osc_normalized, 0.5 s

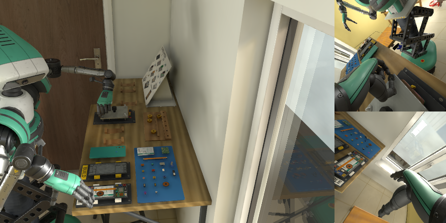R 322 -435 1029, 0 0 -100, 100 0 0, 96, tips 15 -12 123, 21 106 124, 4 106 125, -13 107 122, -28 104 102. L 375 339 903, 1 0 -100, 33 94 0, 8, tips 18 -30 106, 18 -63 108, 6 -44 68, -10 -42 60, -22 -40 55. Base. Camera 507 -1190 1761, 13 87 -48, 99 -13 3

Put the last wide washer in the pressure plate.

[0.000, 0.000, 0.000, 0.000, 0.000, 0.000, -1.00, 0.000, 0.000, 0.000, 0.000, 0.000, 0.000, 0.000, 0.000, 0.000, 0.000, 0.000, 0.000, 0.000, 0.000, 0.000, 0.000, -0.003, -0.041, 0.000, 0.000, 0.000, 0.88, 0.000, 0.000, 0.000, 0.000, 0.000, 0.000, 0.000, 0.000, 0.000, 0.000, 0.000, 0.000, 0.000, 0.000, 0.000, 0.000, 0.000, 0.000]
